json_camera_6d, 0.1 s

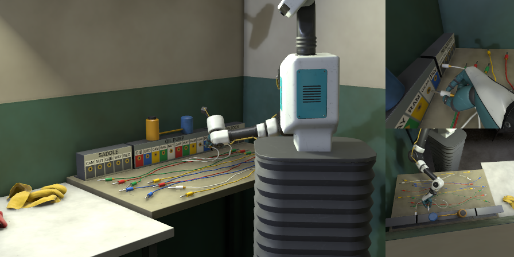R 78 78 2487, -46 61 64, 74 -13 66, 2, tips 16 35 124, 16 59 126, 7 44 66, -10 42 59, -21 41 53. Base. Camera 1442, -1 -98 -20
{"arm": {"position": [0.078, 0.078, 2.487], "rotation": [-0.492, -0.779, 0.388, 0.736, -0.135, 0.663], "gripper": 0.002, "thumb": [0.016, 0.035, 0.124], "index": [0.016, 0.059, 0.126], "middle": [0.007, 0.044, 0.066], "ring": [-0.010, 0.042, 0.059], "little": [-0.021, 0.041, 0.053]}, "base": [0.000, 0.000, 0.000]}

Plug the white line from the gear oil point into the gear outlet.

{"arm": {"position": [0.073, 0.077, 2.490], "rotation": [-0.491, -0.776, 0.395, 0.744, -0.139, 0.653], "gripper": 0.000, "thumb": [0.016, 0.040, 0.123], "index": [0.017, 0.054, 0.125], "middle": [0.007, 0.045, 0.065], "ring": [-0.010, 0.042, 0.059], "little": [-0.021, 0.041, 0.053]}, "base": [0.000, 0.000, 0.000]}
